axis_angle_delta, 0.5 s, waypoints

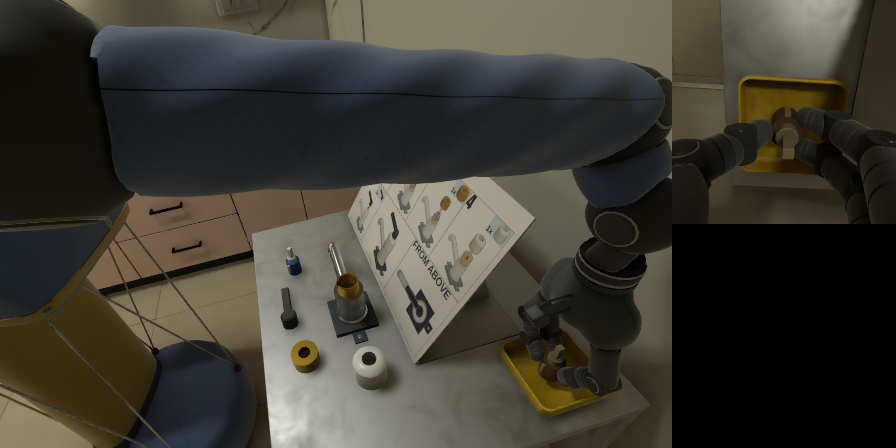R 1017 -314 59, -1 0 -100, -24 97 0, 18, tips 0 -21 176, 15 20 178, -15 18 178. Base. Camera 768 -581 561, -8 77 -63, 99 1 -12

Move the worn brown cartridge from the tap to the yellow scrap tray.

position: 0.1 0.1 -1.3; gripper: 0.3; thumb: 0.0 1.2 -0.4; index: 0.0 -1.0 -0.3; middle: 0.0 -1.1 -0.4
